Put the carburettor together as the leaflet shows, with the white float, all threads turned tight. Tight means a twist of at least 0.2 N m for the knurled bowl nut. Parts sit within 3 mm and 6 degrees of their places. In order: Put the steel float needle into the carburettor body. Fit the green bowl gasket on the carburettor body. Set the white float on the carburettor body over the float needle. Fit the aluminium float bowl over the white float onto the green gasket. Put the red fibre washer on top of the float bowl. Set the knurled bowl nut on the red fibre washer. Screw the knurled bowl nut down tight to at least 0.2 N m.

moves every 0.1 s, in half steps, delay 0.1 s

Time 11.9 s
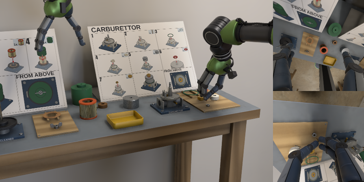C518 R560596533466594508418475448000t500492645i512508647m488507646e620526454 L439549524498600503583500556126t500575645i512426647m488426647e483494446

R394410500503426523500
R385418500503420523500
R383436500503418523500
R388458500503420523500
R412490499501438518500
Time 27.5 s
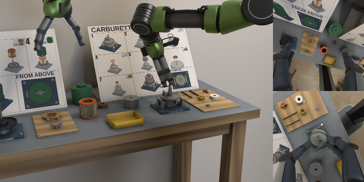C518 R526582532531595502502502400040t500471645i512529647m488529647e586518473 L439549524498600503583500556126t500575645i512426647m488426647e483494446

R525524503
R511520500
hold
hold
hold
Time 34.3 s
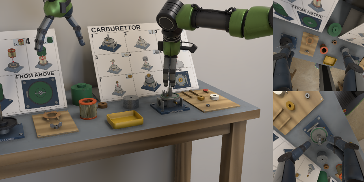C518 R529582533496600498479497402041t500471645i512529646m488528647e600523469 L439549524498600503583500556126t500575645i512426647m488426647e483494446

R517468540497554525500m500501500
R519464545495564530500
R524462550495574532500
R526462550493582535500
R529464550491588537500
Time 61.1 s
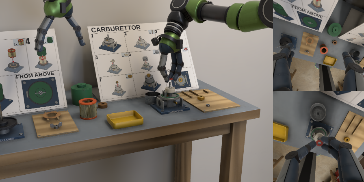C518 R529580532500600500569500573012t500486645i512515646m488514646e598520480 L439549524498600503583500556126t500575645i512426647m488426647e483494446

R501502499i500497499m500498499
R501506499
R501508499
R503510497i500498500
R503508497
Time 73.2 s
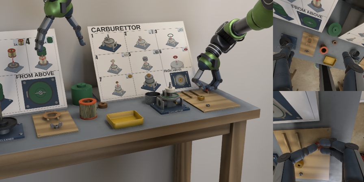C518 R569606571493600497592508539005t500488629i512510630m488511630e607510506 L439549524498600503583500556126t500575645i512426647m488426647e483494446

Rt500495500i500506500m500505500
hold
Rt500497500
Rm500502501
hold
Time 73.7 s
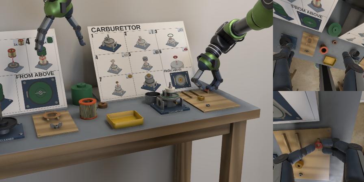C518 R569606571493600497592508539016t500483629i512516630m488516630e607510506 L439549524498600503583500556126t500575645i512426647m488426647e483494446

hold
R500488497
R500476497
R500456497
R501446496
R501454496
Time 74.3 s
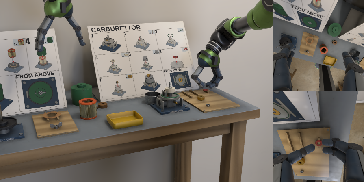C518 R568602571493600497592508539016t500483629i512516630m488516631e608512504 L439549524498600503583500556126t500575645i512426647m488426647e483494446

hold
hold
hold
hold
hold
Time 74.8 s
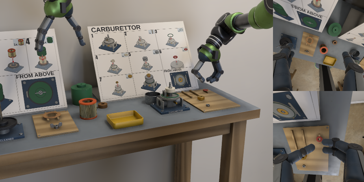C518 R569597571493600497592508539016t500483629i512516630m488516631e609513500 L439549524498600503583500556126t500575645i512426647m488426647e483494446

Rt500499501i500501501
Rt500492507i500507507m500507506
Rt500475517i500524516m500524516
Rt500456517i500544517m500544517
Rt500455509i500548508m500548508
hold
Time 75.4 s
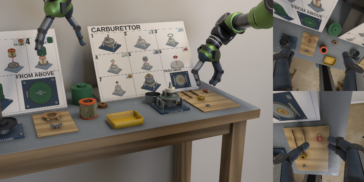C518 R569597571493600497592508539064t500458646i512540646m488540647e609513500 L439549524498600503583500556126t500575645i512426647m488426647e483494446

Rt500483497i500517497m500517497
hold
hold
R487478484503488497500t500504500i500496500m500495500
R472460469504476496500t500512500i500488500m500488500
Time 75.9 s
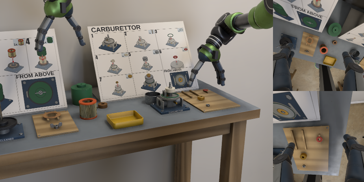C518 R569597571493600497592508539126t500425645i512574646m488573646e609513500 L439549524498600503583500556126t500575645i512426647m488426647e483494446

R448446447509460494500t500512500i500488500m500488500
R433444429511448492500t500511500i500489500m500489500
R419446417513438490500t500511500i500489500m500489500
R413450412511436489500t500511500i500489500m500488500
R410458409511434489500t500511500i500489500m500488500
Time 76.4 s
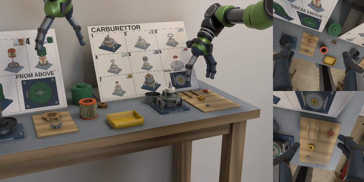C518 R559588561498600502578500563098t500442646i512558647m488557647e605517492 L439549524498600503583500556126t500575645i512426647m488426647e483494446

R409464407511434489500t500511500i500489500m500488500
R409474404511434489500t500511500i500489500m500488500
R410480406513434490500t500511500i500488500m500488500
R417494413511436492500t500510500i500489500m500495500
R427510423510444493500t500505500i500495500m500495500
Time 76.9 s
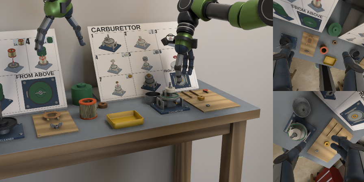C518 R540581542503599512540488591063t500459646i512541647m488539647e598519483 L439549524498600503583500556126t500575645i512426647m488426647e483494446

R445524444506460494500t500501500i500499500m500499500
R466532463504476496500t500504499i500497499m500495499
R485526481t500502500i500498500m500498500
Rt500504499i500497500m500498500
Rt500501500i500499500
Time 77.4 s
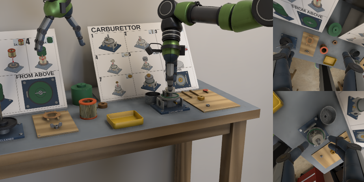C518 R529586531503598518513482597050t500466646i512534646m488533646e593519480 L439549524498600503583500556126t500575645i512426647m488426647e483494446

Rt500499500
Rt500499500
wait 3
R503500500
hold
hold
R503498500
hold
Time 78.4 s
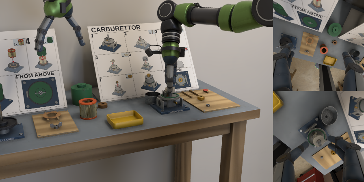C518 R529586531503598518513482598049t500466645i512533646m488533647e593519480 L439549524498600503583500556126t500575645i512426647m488426647e483494446

hold
R503512500499500501500
R501524501
R501528501
R501520501
R503510503
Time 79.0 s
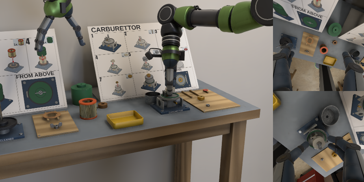C518 R529590532502599517513483598049t500466645i512533646m488533647e593518481 L439549524498600503583500556126t500575645i512426647m488426647e483494446

R503504503
R503502503
hold
R503500503
hold
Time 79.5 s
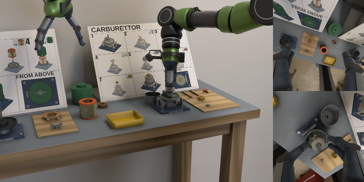C518 R529591533502599517513483598049t500466645i512533646m488533647e592518481 L439549524498600503583500556126t500575645i512426647m488426647e483494446

hold
hold
R503496497
R503492494
R501484493
R500478494
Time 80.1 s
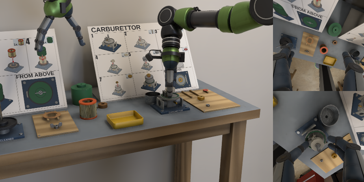C518 R529591533502599517513483598049t500466645i512533646m488533647e592518481 L439549524498600503583500556126t500575645i512426647m488426647e483494446

R501480496
hold
hold
hold
hold
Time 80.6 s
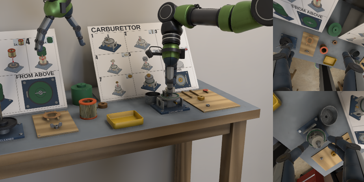C518 R529588532502598517513483598049t500466645i512533646m488533647e593518481 L439549524498600503583500556126t500575645i512426647m488426647e483494446

R499466501t500492500i500509500m500509500
R496434504501496501500t500491500
R490418507514482506500i500508500
R490426507528466512500
R491446506542452515500
R491462506554444515500
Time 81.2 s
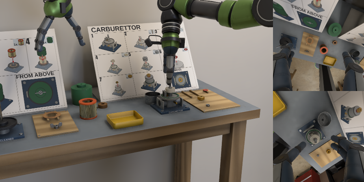C518 R528577533498597523506477597066t500458645i512541647m488541647e594519479 L439549524498600503583500556126t500575645i512426647m488426647e483494446

R491476506558442510500
R491482506561440505500
R491488508561440496500
R490492510561440491500
R490496510558442479500
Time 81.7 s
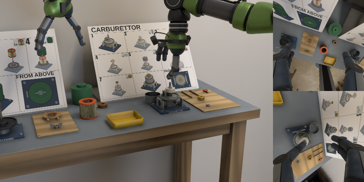C518 R525571535475581553472442576067t500457645i512542647m488541647e603524468 L439549524498600503583500556126t500575645i512426647m488426647e483494446

R489498508554442469500
R487500510547442459500
R487502513540442452500
R487506513530444445500
R489508514520444441500
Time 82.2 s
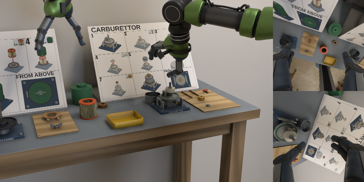C518 R522571538464565567434432531067t500457645i512542647m488541647e605525463 L439549524498600503583500556126t500575645i512426647m488426647e483494446

R487512513512444438500
R489514514503444435500
R489518514498444435500
R487520515491444436500
R486532517485444439500
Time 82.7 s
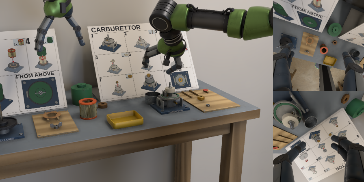C518 R519574541468574559406466492067t500457645i512542647m488541647e597522467 L439549524498600503583500556126t500575645i512426647m488426647e483494446

R486544520482446442500
R489558520485458456500
R491566517490474473500
R494562511
R497552508
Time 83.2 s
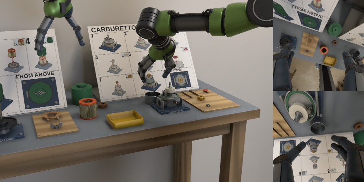C518 R516584545481588543408499461067t500457645i512542647m488541647e585517473 L439549524498600503583500556126t500575645i512426647m488426647e483494446

R500532503500498500500
hold
hold
hold
R503518500494504500500
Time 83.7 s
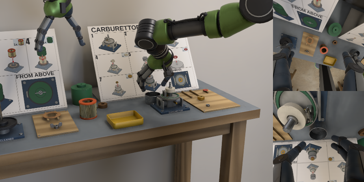C518 R515591546481589542409500459067t500457645i512542647m488541647e582516475 L439549524498600503583500556126t500575645i512426647m488426647e483494446

R501534501492508497500
R501546501492510497500
R501546501
R504538499
R504528499
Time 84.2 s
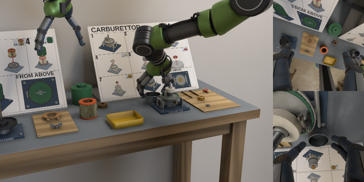C518 R515599546485591539407500464067t500457645i512542647m488541647e577512479 L439549524498600503583500556126t500575645i512426647m488426647e483494446

hold
R503506497
hold
Rt500504500i500496500m500496500
Rt500511500i500489500m500489500
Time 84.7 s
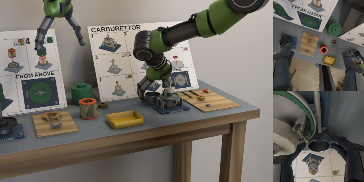C518 R515602546485591539407500464067t500457645i512542647m488541647e574510480 L439549524498600503583500556126t500575645i512426647m488426647e483494446

Rt500504500i500497500m500497500
Rt500502500i500498500m500498500
Rt500502500i500499500m500499500
Rt500507499i500495499m500495499
Rt500511498i500491499m500491499
Rt500511498i500491499m500490499
Rt500511498i500490499
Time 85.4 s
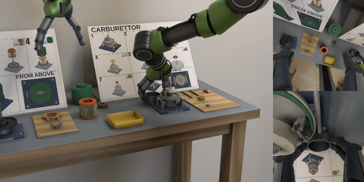C518 R515602546485591539407500464052t500465645i512535646m488535646e574510480 L439549524498600503583500556126t500575645i512426647m488426647e483494446

hold
hold
R503478500
R503456500
R503424500
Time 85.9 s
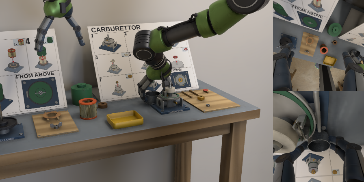C518 R515600546485591539407500464051t500465645i512534647m488534647e575510480 L439549524498600503583500556126t500575645i512426647m488426647e483494446

R503402497
R500392500500500506500
R497396503496500513500
R494410508493500527500
R486422511488500539500
